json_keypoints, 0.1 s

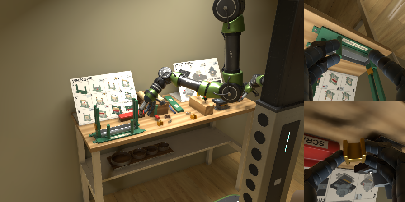R 464 -321 66, 45 32 -83, -58 82 0, 25, tips 0 -20 145, 12 22 146, -12 21 147. L 332 502 183, 23 25 -94, -47 87 12, 40, tips 0 29 145, 12 -28 146, -12 -28 146. Base. Camera -866 1095 840, 81 -43 -40, -46 -89 1
{"right": {"points": [409.8, -359.2, 165.2, 477.1, -338.7, 65.5, 451.4, -302.3, 65.6], "thumb": [0.0, -20.4, 145.1], "index": [11.5, 21.6, 146.4], "middle": [-11.5, 21.1, 146.8]}, "left": {"points": [304.9, 472.2, 295.8, 318.1, 528.7, 186.5, 346.6, 476.1, 179.4], "thumb": [0.0, 29.4, 145.1], "index": [11.5, -28.2, 146.0], "middle": [-11.5, -27.8, 146.1]}, "base": [0.0, 0.0, 0.000]}

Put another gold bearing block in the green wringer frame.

{"right": {"points": [409.4, -359.2, 229.0, 472.3, -332.2, 129.4, 455.5, -308.4, 129.5], "thumb": [0.0, -6.9, 140.1], "index": [11.5, 10.0, 143.4], "middle": [-11.5, 8.5, 142.8]}, "left": {"points": [304.9, 472.3, 295.8, 318.2, 528.6, 186.4, 346.6, 476.1, 179.4], "thumb": [0.0, 29.5, 145.0], "index": [11.5, -28.3, 146.0], "middle": [-11.5, -27.1, 146.1]}, "base": [0.0, -0.1, 0.000]}
